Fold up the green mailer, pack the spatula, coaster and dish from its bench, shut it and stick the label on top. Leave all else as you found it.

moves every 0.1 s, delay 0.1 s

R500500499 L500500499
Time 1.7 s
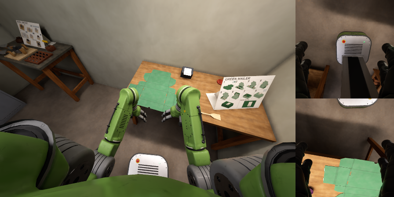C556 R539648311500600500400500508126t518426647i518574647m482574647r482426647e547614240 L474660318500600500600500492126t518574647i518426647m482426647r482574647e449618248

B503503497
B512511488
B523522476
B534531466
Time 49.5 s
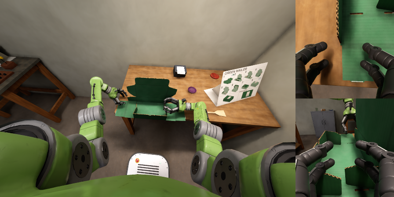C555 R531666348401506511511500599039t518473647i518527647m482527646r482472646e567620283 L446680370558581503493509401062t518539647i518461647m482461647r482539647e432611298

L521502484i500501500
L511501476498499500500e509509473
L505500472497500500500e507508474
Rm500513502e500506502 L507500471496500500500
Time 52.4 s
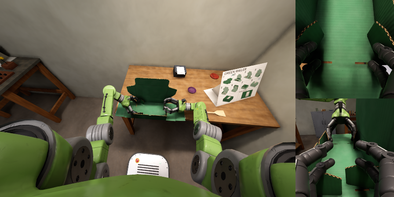C555 R530667348401506511511500599039t518473647i518527647m482528647r482472647e567621283 L473681351564576496493501400096t519556647i518444647m482446647r482553647e444617280

L501502503m500499500r500501500
Rr500503500 Lt500502500r500503500
Lm500498500
L504502502i500498499m500498500r500503500
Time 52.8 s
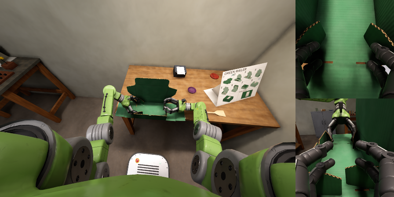C555 R530667348401506511511500599039t518473647i518527647m482528647r482473646e567621283 L473681351564576496494501400090t519553647i518447647m482447647r482553647e444617280

L508502502
L510501501t500507500i500492500m500493500r500507500
L510501501t500503500i500497500m500498500r500501500
Rr500503500 L510502502t500507499i500492500m500494500r500505500
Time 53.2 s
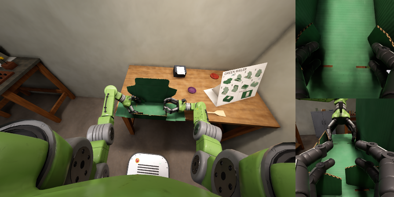C555 R530667348401506511511500599039t518473647i518527647m482528647r482472646e567621283 L475681351564576496493501400097t519557647i518444647m482443647r482557647e445617280

L509502502t500510499i500489499m500493500r500507500
L507501502t500512498i500487498
Rm500510501 Li500489497
Lt500508497i500490497
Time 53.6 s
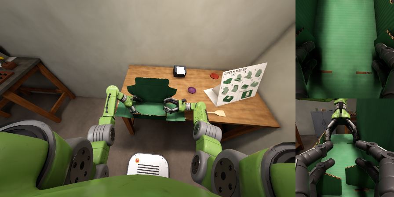C555 R531667349401506511511499599039t518473647i518527647m482528647r482472647e567621283 L478681351564576496494500400108t518563647i518438648m482436647r482564647e446617279

L501502502
L492501502t500510498i500489497
L480500502t500511498i500489497
Rm500508501r500504500 L469500503t500511497i500489496m500499499
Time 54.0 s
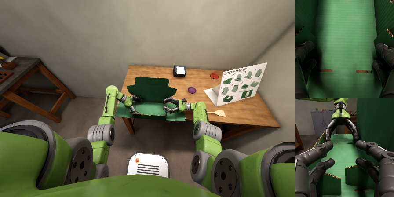C555 R530667349401506511511499599039t518473647i518527647m482529647r482472647e566621283 L476681351564576496494501400112t519564647i518436648m482436647r482565647e445617279

L465500504
L465500504
L465499503t500503499i500498499m500501500
L463499499t500498501i500504501m500501500
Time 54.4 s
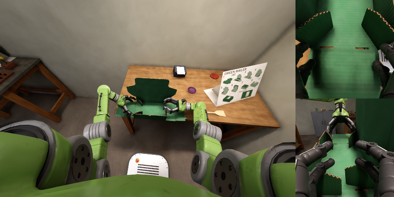C555 R530667348401506511511500599039t518473647i518527647m482527647r482472647e567621283 L462680351565576496494501400126t519572644i518428644m482435646r482565647e441616281

L461499494t500493502i500507502m500502500r500500499
L459499489t500493502i500508503m500504501r500498500
L458499486t500493502i500508503m500506502r500495501
L471499490t500497500i500503500m500501500r500499500
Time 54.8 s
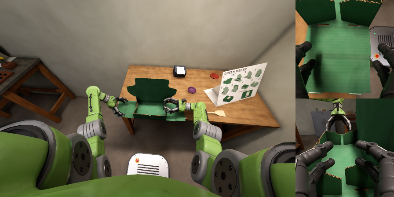C555 R530667348401506511511500599039t518473647i518527647m482527647r482472647e567621283 L445679347565576497494501400114t519565646i518435647m482438647r482564647e436614282

L488500496t500499501i500504501m500504501r500496501
L499501501t500502499i500498499m500497499r500501499
Lt500500499i500499499
Rr500504499 L500502502t500499499i500499499m500497499
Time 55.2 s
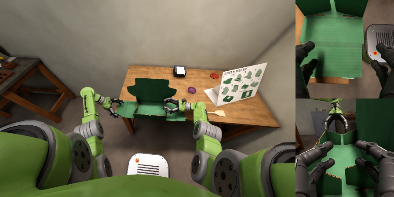C555 R531667348401506511511500599039t518473647i518527647m482528647r482472647e567621283 L440679345565576496493501400110t519564647i518438647m482440647r482561647e433613281

L490504490500497497500
L477508475500492493500t500499500i500501500m500501500r500499500
L469511464500489490500m500501500r500499500
L467512462500489490500t500499500i500501500m500501500
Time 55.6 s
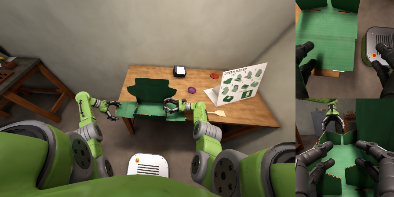C555 R530667348401506511511500599039t518473647i518527647m482527647r482472646e566621283 L434681338569572501501501400108t519562646i518438646m482438647r482562646e432614278

L469514464500490491500i500501500e488507483
Rr500504500 L474518468499491491500e487509487
L483525480499494494500
L494530493
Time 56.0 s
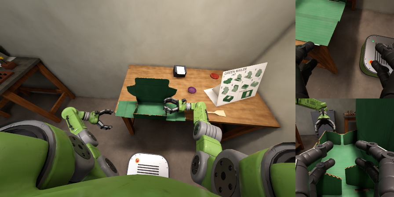C555 R531666349401506511511500599039t518473647i518527647m482528647r482473646e567621283 L422686324577562512515501401107t519562646i518439646m482438647r482562646e427616270

L505529501499500500500
L513523502
Rm500508500r500503500 L518513501
L521503501
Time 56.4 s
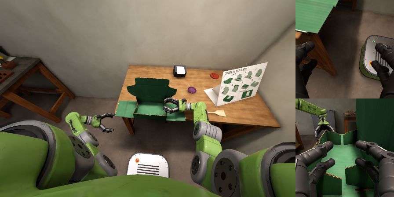C555 R531666348401506511511500599039t518473647i518527647m482528647r482473647e567621283 L424696322578561512516500401107t519562646i518439646m482439647r482562646e426622270

L520493501
L516485501t500498500i500502500m500502500r500498500
L512481503502502500500t500497501i500505501m500505501r500495501
L509479505505506501500t500492502i500513502m500512502r500487502
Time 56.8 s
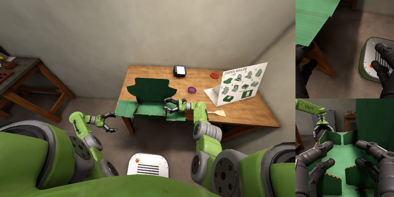C555 R530666349401506511511500599039t518473647i518527647m482527646r482472647e566621283 L431692322578562513516501401105t519561646i518439646m482439647r482561646e432621266

L507480508509510502500t500484501i500525501m500524501r500476501
L504482510511513503500t500480500i500531499m500530499r500470499
Rr500504499 L503485512512514503500t500477498i500533495m500532495r500468495
L504486514513514503500t500507499i500486499m500487499r500513499
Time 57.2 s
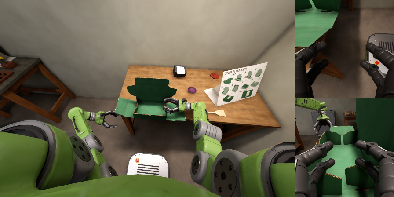C555 R530666349401506511511500599039t518473647i518527647m482528646r482472647e566621283 L433684324577563510501514401061t519542647i518465647m482466647r482534647e434618266

Rm500509501 L505487515514514503500i500472499m500477500r500523500
L506489516513514502500t500501500i500483501m500492501r500508501
Rr500503500 L507490517513514502500t500493500i500493499m500502499r500498499
L507491518513514502500t500501500i500491499m500497500r500503500
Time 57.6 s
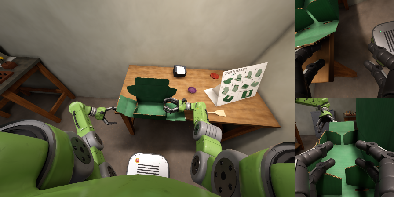C555 R530666349401506511511500599039t518473647i518527647m482528646r482473646e566621283 L435679330576564507481532407077t519544647i518452647m482457647r482543647e434617268

L507492518514513502500m500492500
L508492518514513502500t500502500i500496499m500497500r500503500
Rm500508502 L508492518513514502500t500501499i500498499m500499499r500501499
L509492518513514502500t500499500i500498500
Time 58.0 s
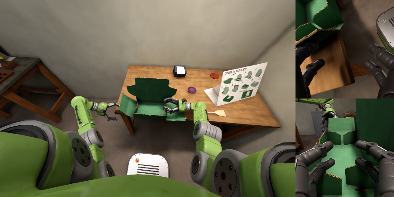C555 R531666348401506511511500599039t518473647i518527647m482528646r482472647e567621283 L438675336575566505463549421084t519547647i518447646m482453647r482546647e434617272

L510493518513514501500t500499500i500505501m500501500r500499500
Rm500508501 L512493519513514500500t500497500i500506501m500503500r500498500
L514493520513514499500
L515493519513514499500t500497500i500505500m500504500r500496500
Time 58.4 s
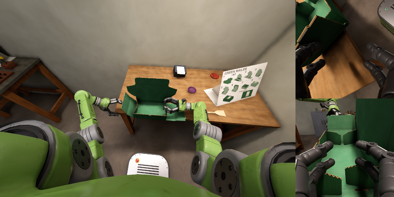C555 R531666349401506511511500599039t518473647i518527647m482528647r482472647e567621283 L442671343575566502448561441076t519545647i518453647m482455647r482545646e433617276

L515493519512514499500i500505500
Rm500508500 L516493520512514499500t500495500i500506500m500507500r500492500
L517494519512514499500t500487499i500517498m500519498r500481498
L517494518513514498500t500481497i500523496m500526495r500474495
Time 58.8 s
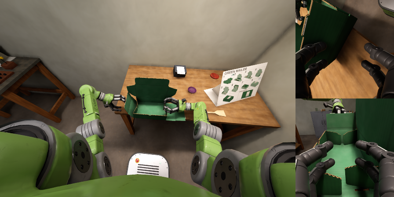C555 R531666349401506511511500599039t518473647i518527647m482528647r482472647e566621283 L447668349576565498440570461066t519542647i518460647m482459647r482541646e433617283

R498512498498499501500 L519495517513513497500t500499500i500499500m500499500r500502500
R498511499496499501500 L523496515514513496500t500503501i500493502m500493502r500507502
R498511499495499501500 L526497512513512494500t500507502i500486503m500488503r500512503
R498510499494499502500 L528497510513510493500t500501501m500497501r500503501
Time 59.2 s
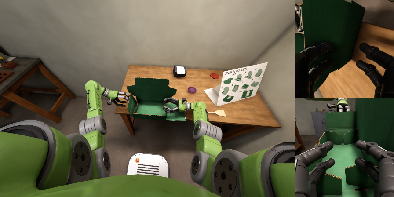C555 R531666348401506511511502599039t518473647i518527647m482527646r482472647e566621283 L456665355579562495438578491049t519534646i518469646m482468646r482533646e434617288

R498510498494499502500r500503499e502500506 L527501506509506495500i500493501e508511499
Re502499505 L525506502t500498500i500498500m500502500r500498500e510512495
L523508500501500503500t500496499i500505499m500505499r500495499
Rm500509501r500499500 L521507500500500507500t500493498i500511498m500511498r500489498
